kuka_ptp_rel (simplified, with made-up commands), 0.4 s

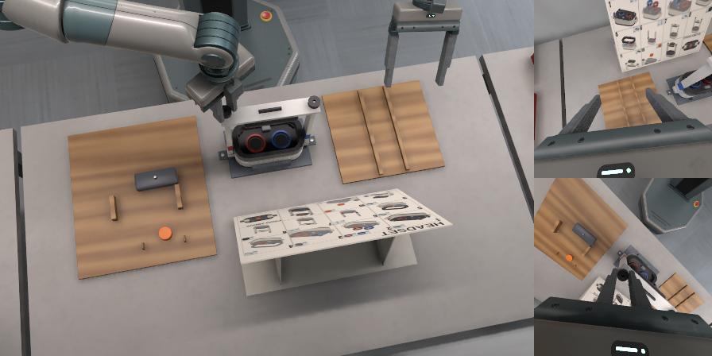R joints 110 33 -105 100 -74 84 -141, 611 -164 254, 0 0 -100, -40 92 0, 26. L joints 118 52 -125 118 68 -48 -122, 666 257 222, 55 -18 -82, -30 -95 0, 105. Torso joints 694. Camera 1052 -258 1218, -27 12 -95, 35 94 2

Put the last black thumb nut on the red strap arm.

R: PTP_REL {A1 -0.60, A2 0.06, A3 -0.18, A4 0.23, A5 -0.60, A6 -0.49, A7 0.19}
R: GRIP(19.7)
